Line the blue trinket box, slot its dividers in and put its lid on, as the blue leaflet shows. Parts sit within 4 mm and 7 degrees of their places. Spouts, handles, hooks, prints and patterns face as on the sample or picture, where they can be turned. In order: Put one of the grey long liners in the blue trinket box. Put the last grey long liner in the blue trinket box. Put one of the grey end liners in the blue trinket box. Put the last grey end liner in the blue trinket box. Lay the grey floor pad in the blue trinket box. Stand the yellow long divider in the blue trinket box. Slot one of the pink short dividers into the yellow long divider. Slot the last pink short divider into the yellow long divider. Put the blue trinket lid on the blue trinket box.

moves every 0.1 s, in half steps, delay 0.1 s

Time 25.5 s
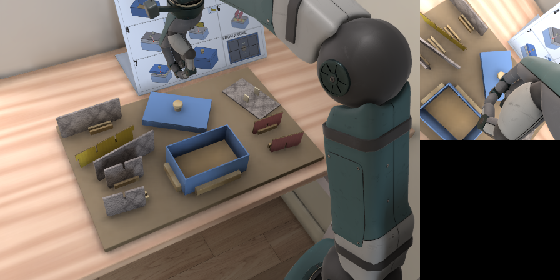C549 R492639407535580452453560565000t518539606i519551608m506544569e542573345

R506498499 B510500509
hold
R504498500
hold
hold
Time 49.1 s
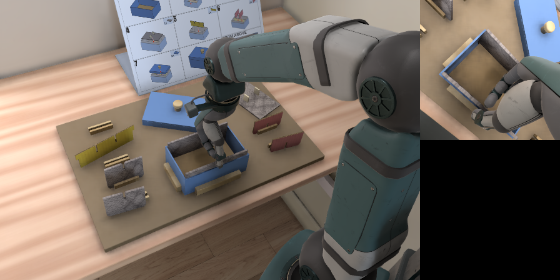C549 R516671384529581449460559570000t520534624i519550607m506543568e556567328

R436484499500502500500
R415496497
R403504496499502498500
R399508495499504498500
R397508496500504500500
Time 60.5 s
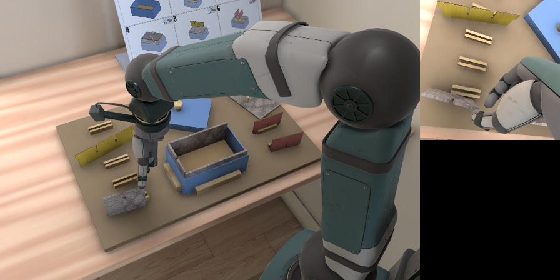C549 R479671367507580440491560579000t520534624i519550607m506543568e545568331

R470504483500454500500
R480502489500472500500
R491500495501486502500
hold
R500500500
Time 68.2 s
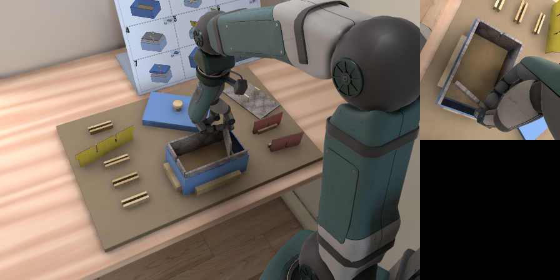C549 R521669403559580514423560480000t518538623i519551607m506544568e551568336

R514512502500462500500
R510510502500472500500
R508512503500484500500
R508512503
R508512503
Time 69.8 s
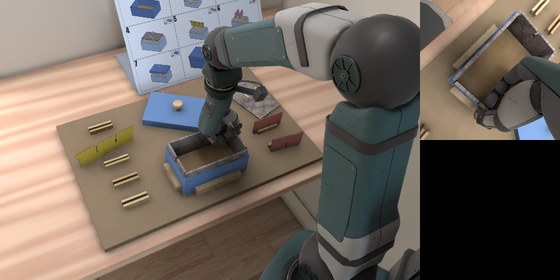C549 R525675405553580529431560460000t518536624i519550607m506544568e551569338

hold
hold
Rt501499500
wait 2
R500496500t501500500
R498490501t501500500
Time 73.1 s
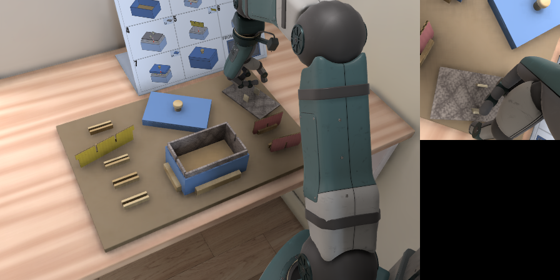C549 R541681452559580513422560483006t515519624i520539613m505541564e549587374

hold
hold
R500508500t500499500
R500516500
R498524501
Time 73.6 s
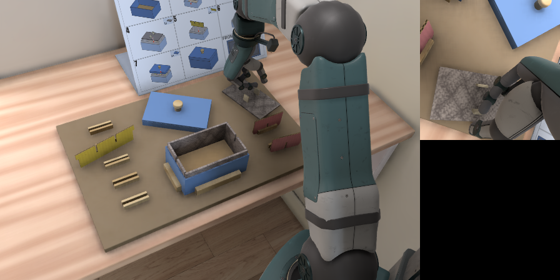C549 R541683452559580513422560483008t515518624i520541616m505541564e549587374

R498528501
R501526502
R501520502
R501514502
R500508500
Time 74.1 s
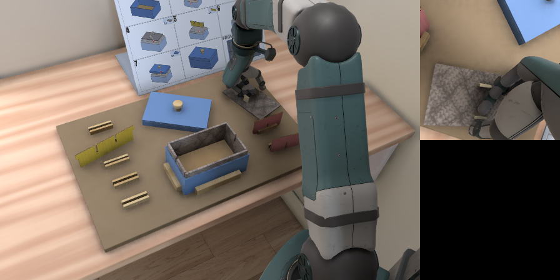C549 R541689452559580513422560483008t515518624i520541616m505541564e549590377

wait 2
Rt499504500
Rt497502501
Rt498509499
Rt500510498
Rt501510498
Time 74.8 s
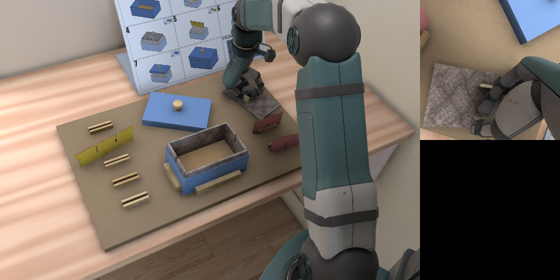C549 R541689452559580513422560483004t513521625i520541615m505541564e549590377

Rt501510498
R500502500t501510498
hold
Rt502509498
hold
Rt503508498
R500502500
hold
R500500500
R500498500
R500490500
R500478500
R500458500
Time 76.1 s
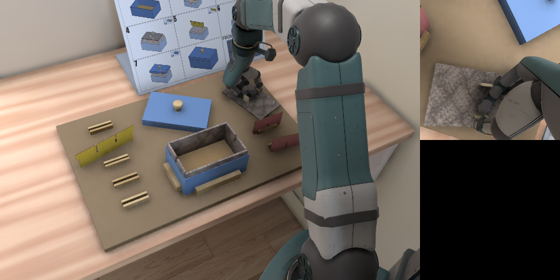C549 R541687452559580513422560483000t514528623i520543616m505541564e549589376

R500440500t501506498
R500424500t500505499
R499418498t500506498
R497424493500508500500t500507498i500499499
R493436484500518500500
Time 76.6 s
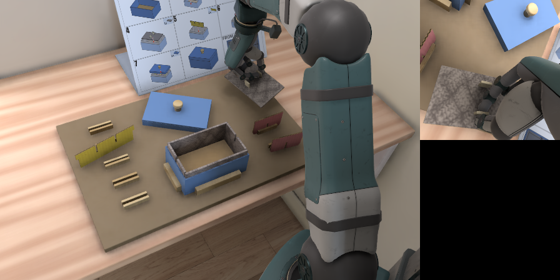C549 R541669452559580513422560484000t514531622i520543617m505541564e550583370

R484460465500534500500
R477482449503550501500
R474496437503560501500
R471500432503564501500
R470504430503566503500
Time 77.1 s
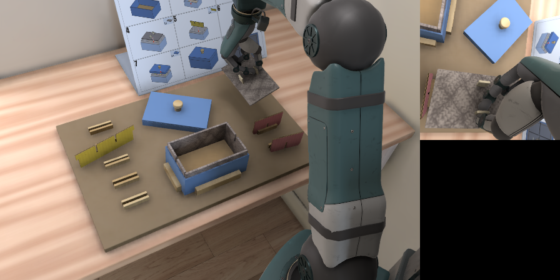C549 R536661441559580493421560513000t513532622i521544617m505541564e550578362

R470504430502566504500
R472504429502566504500
R471504427502568504500
R470502426502568504500
R470502426501566506500
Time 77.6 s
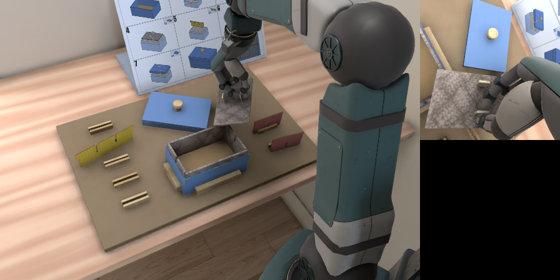C549 R527663418539583459446556563000t513532622i521544617m505541564e552570344

R470504426501566506500
R472504425501566506500
R471504427501564506500
R474504433499558507500
R479502450498544505500
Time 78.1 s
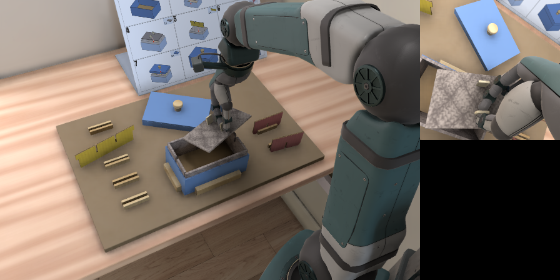C549 R518664397504585447489553584000t513532622i521544617m505541564e557566327

R486500469499528503500
R493500485499514503500
R498500495
hold
hold
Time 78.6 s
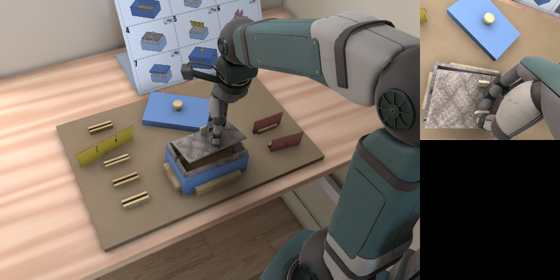C549 R515664391492584447503554584000t513532622i521544617m505541564e559566323

R499506498503502503500
R500510496506506504500
R501514497506506504500
R500516500
R499516503
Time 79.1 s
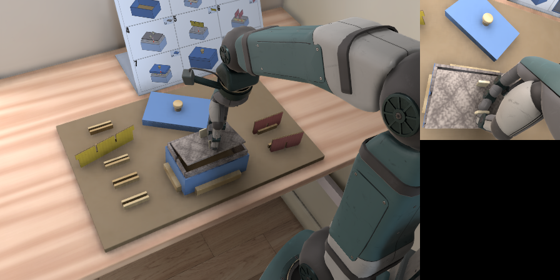C549 R515667391488586450505550586000t513532622i521544617m505541564e560566322

R499514503
R499512503
R499512503
R499514503503500503500
R500516500508500503500
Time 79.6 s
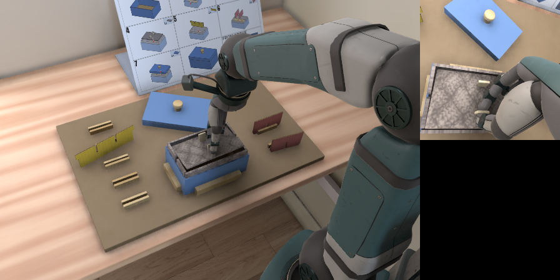C549 R514671391488586451504550587000t513532622i521544617m505541564e559566324

R503520497509500505500
R503524497509500505500
R501524497
R499522498
R500516500
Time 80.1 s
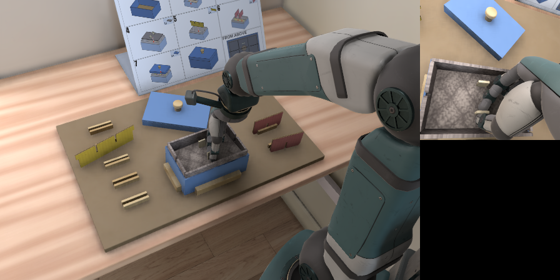C549 R514677391485589456503545589000t513532622i521544617m505541564e558566324

R500512500
hold
hold
hold
Rt502495500i500502501
Rt503494501
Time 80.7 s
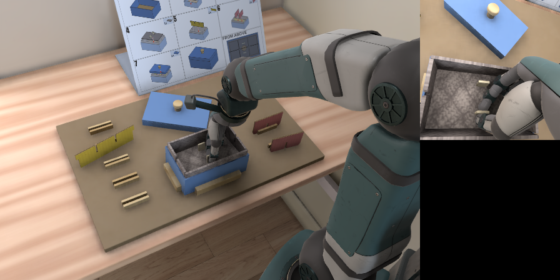C549 R514679391485589456503545589000t513532622i521545617m505541564e558566325

Rt503493501
hold
Rt499500500
hold
Rt499502500
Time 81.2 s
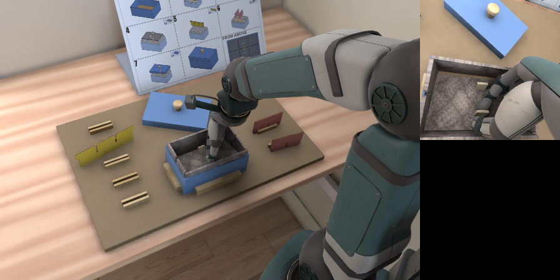C549 R514678391485589456503545589002t515526623i521546618m505541564e558566325

hold
Rt500501500
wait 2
R501492502i501502503
R501480502
R500456500t500499500i500501502
R500436500t500497501
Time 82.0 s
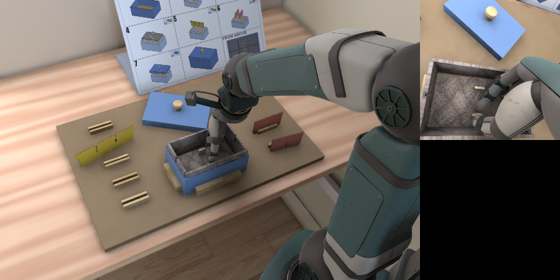C549 R514674391485589456503545589002t515527623i521548621m505541564e560566322

R500434500t500496501i499499500
R498448501t500496501
R498472501t500497501
R500490500
hold
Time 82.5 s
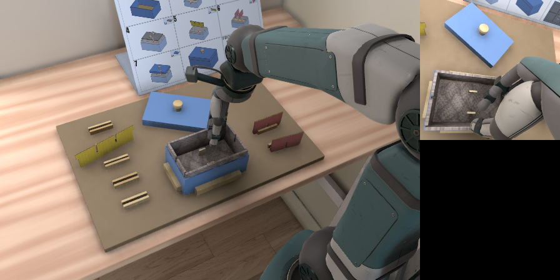C549 R514662391485589456503545589007t515522624i520548621m505541564e562566317

Rt500499500
R497500499t501493499i500513502m501503510
R494496501500498500500t500487493i495536498
R486494504499494498500t500488493i495535497
R468498506497486497500i495523494
R450504510496480495500t500499493i498505492
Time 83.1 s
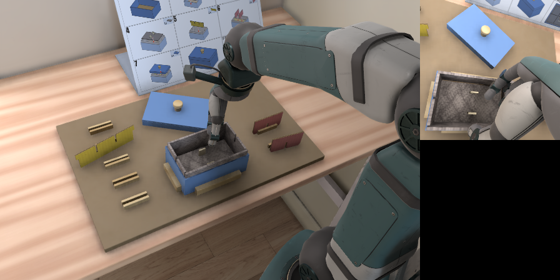C549 R512661391488588455500546589036t515511618i516580620m506543574e561566320

R436510514496476495500t500504491i499498492
R427516513496474495500t500505491i500496492
R424518512495472494500t501507493i501496494
R426518512495470494500i501496497
R427518513496472495500t501504498i501496499
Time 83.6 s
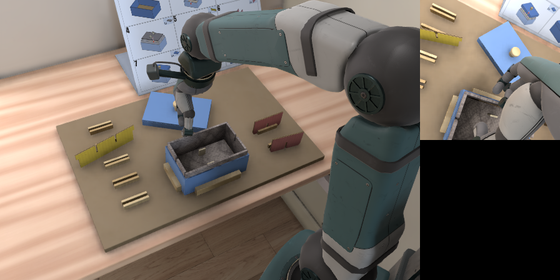C549 R495665395505586449481551584029t516516607i516578608m506544574e549568335

R427518513496472495500t500505499i500495500
R426518512496472495500t500504500i500495500
R426518512496472495500i500495500
R427518513496472495500t501502500i501495500
R427520513496472495500i501495500
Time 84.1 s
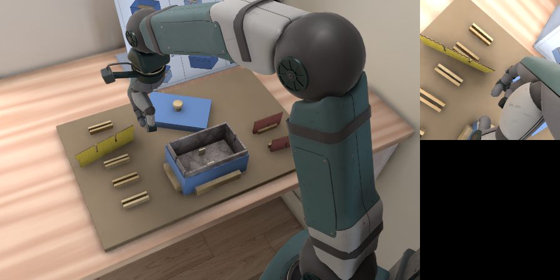C549 R476670399523583449462556574020t516522606i517571608m506544574e533576348

R429518513496472495500t500501500i500495500
R437516511496476495500t500503500i500495500
R454512510498482496500t500504500i500495500
R469508505499488498500t501504500i501495500
R486502502500494500500t501504500i501495500
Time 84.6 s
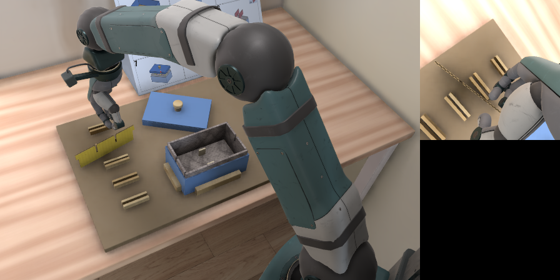C549 R460674402538580453450560562012t517526606i518563608m506543574e520586356

Rt501504500i501495500
Rt499499500i500495500
Rt499497500i500495500
Ri500495500
Ri501495500
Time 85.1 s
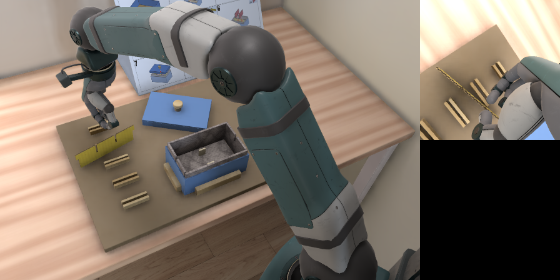C549 R459674402539580454449560561008t517527606i519556608m506543574e520586356

Rt500502500i500499499
Rt501510497i501493495m500500498
Rt501505500i500498500m500500501
Rt501504500m500500501
Rt500503501
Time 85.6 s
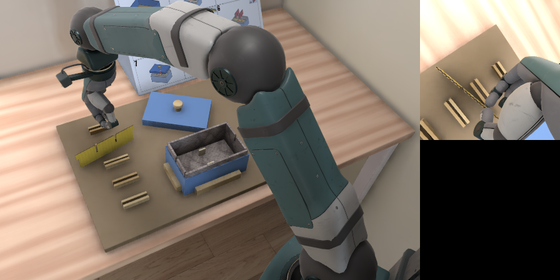C549 R459674403539580454449560561000t518533605i519550607m506543574e520586356

Rt500499506
Rt499502510
Rt499501510
Rt499500508
Rt499497506
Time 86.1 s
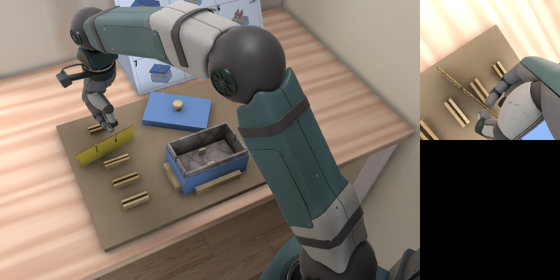C549 R459674403539580454449560561000t517534616i519551608m506543574e520586356

Rt499496505
Rt499496504
Rt499497503
Rt499497502
Rt500497502
Rt500498501
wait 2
R500508500t500498500
R500518500
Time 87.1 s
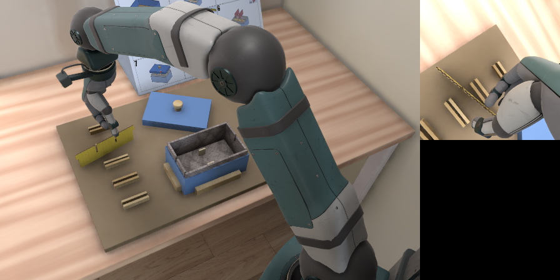C549 R459674403539580454449560561006t515526625i519551608m506543574e519587356

R498526501t500499500
R498528501t500501500
R500526500
R501522497
R501514497
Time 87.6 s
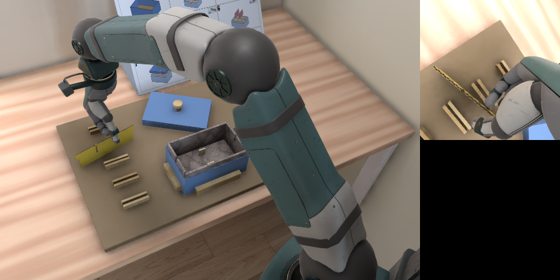C549 R459681402539580454449560561006t515526625i519551608m506543574e518588357

R502508499
hold
R500502500
hold
hold
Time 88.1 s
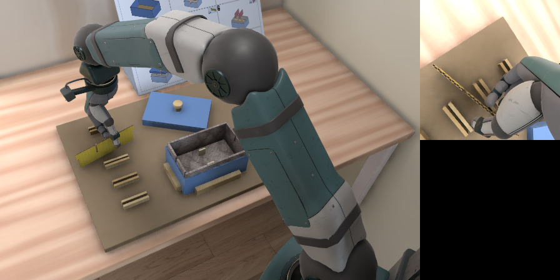C549 R459683402539580454449560561006t515526625i519551608m506543574e518589357

Rt500497500
Rt500507499
Rt499507499
Rt500508499
Rt500508498
Rt501508498
Rt501508498
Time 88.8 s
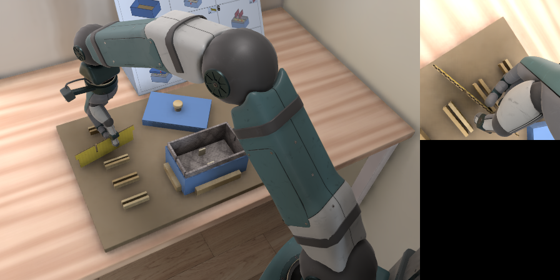C549 R459683402539580454449560561000t515535623i519551608m506543574e518589357

Rt502507499
Rt502507498
Rt502507498
Rt500506498
hold
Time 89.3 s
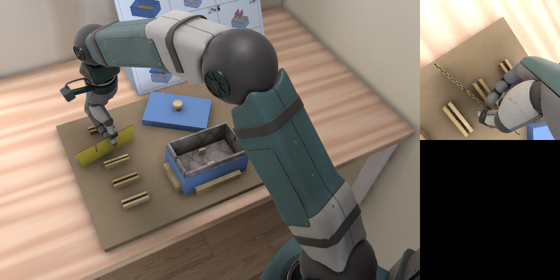C549 R459683402539580454449560561000t516541622i519552608m506543574e518589357

hold
R500500500t500505498
R500496500
R500490500
R500478500
R500460500
R502442499
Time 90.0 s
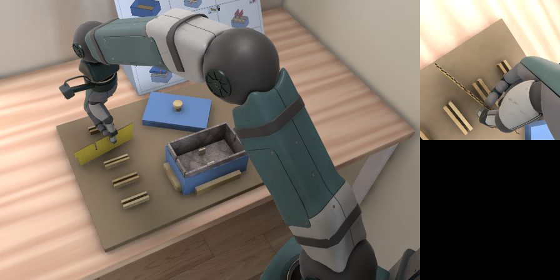C549 R459680402539580454449560561000t515541622i519552608m506543575e518588357

R504430500
R511428499
R533442496500506500500
R558460491500514500500
R583480489499518498500
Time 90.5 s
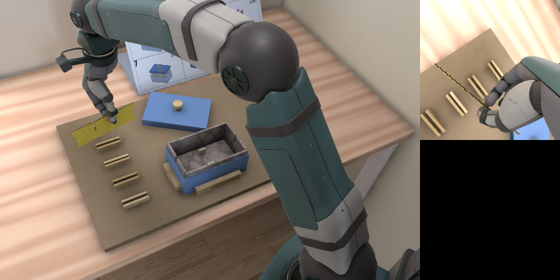C549 R464662402537580453451560563000t515541622i519552608m506543575e527580351

R600496488499522498500
R606502487500524500500
R610504485500524500500
R607504484499522498500
R605504485499522498500
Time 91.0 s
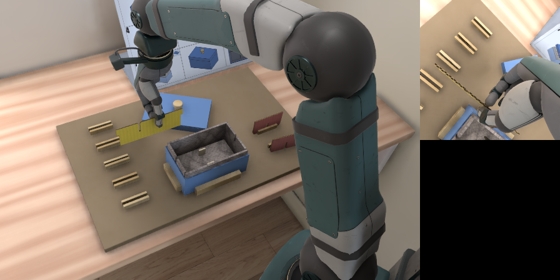C549 R491662397526580446465560572000t515541622i519552608m506543575e545570340

R603502486500522500500
R595502487500520500500
R568502491499514498500
R541502494499510498500
R519500498
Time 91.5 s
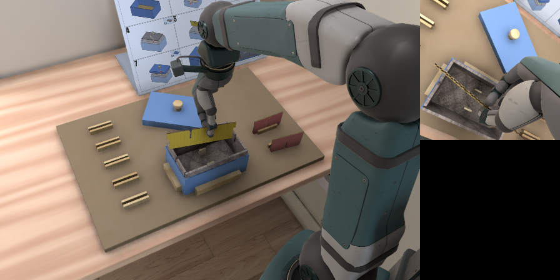C549 R514662394516580442479560577000t515541622i519552608m506543575e555567331

hold
R501500502
hold
hold
R498504501499500498500
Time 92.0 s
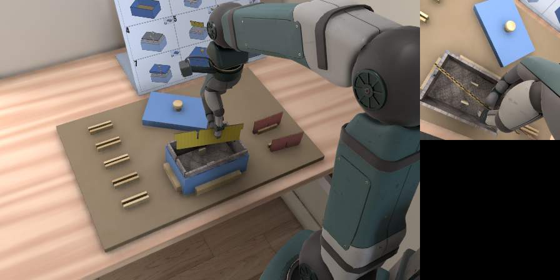C549 R516662393515580442480560577000t515541622i519552608m506543575e555567331

R498512501497500499500
R499520503
R499526503500498500500
R498526501503496501500
R500524500506492504500
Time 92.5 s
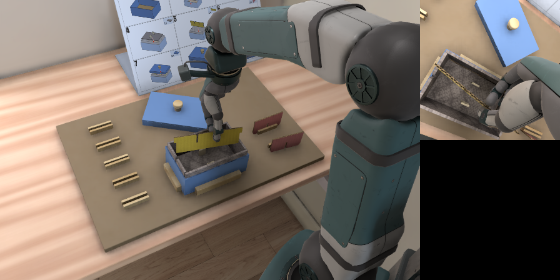C549 R515667394516579441479561577000t515541622i519552608m506543575e554568333

R499518498517484508500
R499510498525476513500
R499506498527474512500
R499506498524478509500
R500508500516488506500
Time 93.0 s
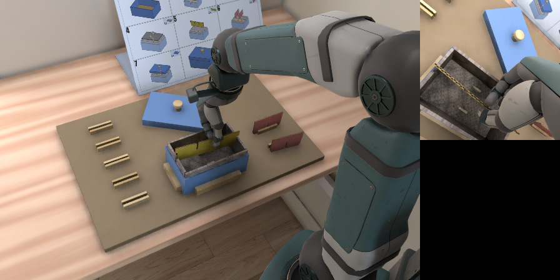C549 R515671394518590460460544581000t515541622i519552608m506543575e558566326

R500510500
R500510500
R500512500
R500510500
R498508501
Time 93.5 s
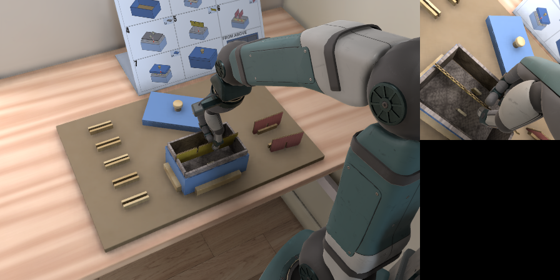C549 R515674394518592465457539581000t515541622i519552608m506543575e557566326

hold
R500504500t504504499
hold
hold
Rt503496500i500501500
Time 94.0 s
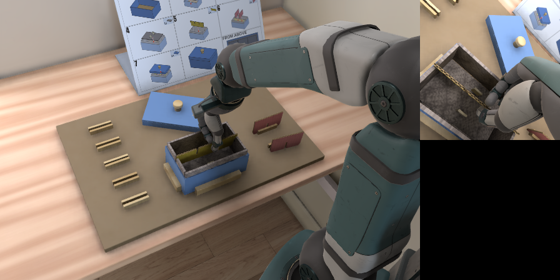C549 R515674395518592466457538582000t518541622i519552608m506543574e557566326

Rt502498499
Ri500501500
Rt501497500i500500501
Rt501495501
Rt501495501
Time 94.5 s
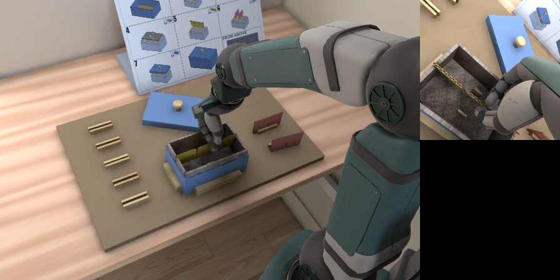C549 R515674395518592466457538582000t520538622i519551608m506543574e557566326

Rt501495501
Rt501495501i500501500
Rt501495500
Rt501495500
Rt500495500
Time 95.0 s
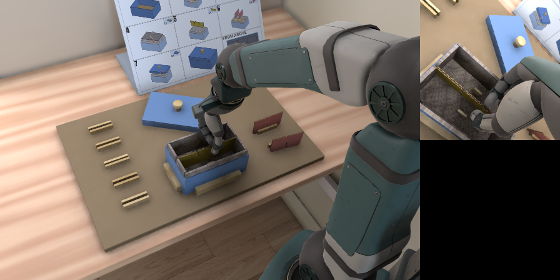C549 R515674395518592466457538582002t521530623i519551608m506543574e557566326

Rt499495500
Rt499495500
R500502500
R499496503
R503486507497498499500
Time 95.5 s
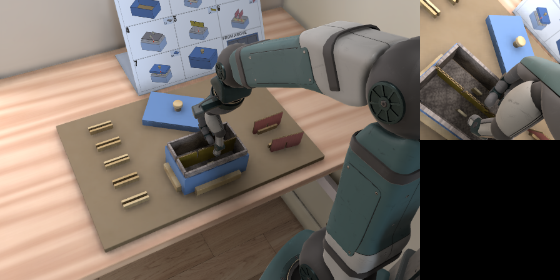C549 R515674395518592466457539582009t521523623i519552608m506543574e557566326

R513476514497498497500t499499501
R530474528495498494500t497498501
R549478544491498491500t496498501
R566494558487498491500t496498501
R576508564487498491500
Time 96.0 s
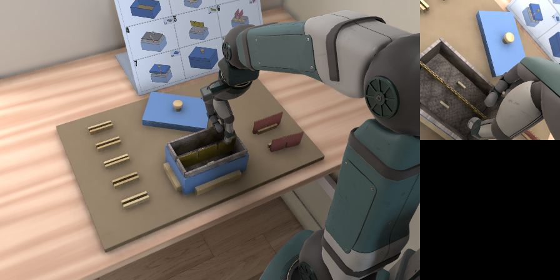C549 R523669402523589461458545579012t518521624i519552608m506543575e556567331

R579520567485500491500
R578526565486502493500
R575528563488502497500
R567526555490502498500
R550520541493500499500
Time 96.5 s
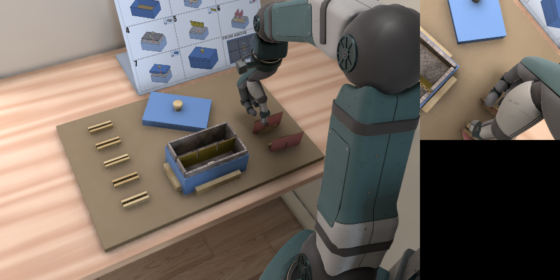C549 R544674419528582450462558572013t516520624i519552608m506543575e556572351

R531514525496500500500
R514508511497500499500
R503502503
hold
hold
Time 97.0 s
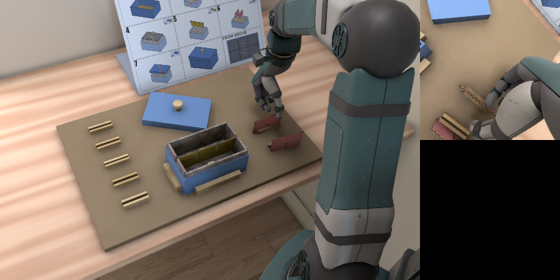C549 R550677424528580447462560570013t516520624i519552608m506543575e557574356

R498508501
R497516499
R497520499
R499522498
R500518500
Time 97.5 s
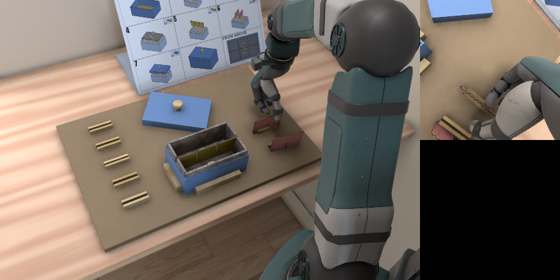C549 R549680423528580447462560570013t516520624i519552608m506543575e557575357

R502512499
hold
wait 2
Rt500505500
Rt499507500
Rt499508499
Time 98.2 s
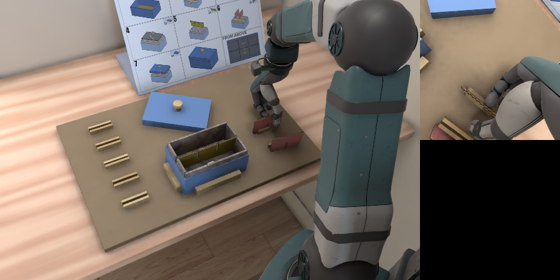C549 R550682423528580447462560570010t516522624i519552608m506543575e557576358

Rt499507499
Rt500507499
Rt500507499
Rt501507499
Rt501507499
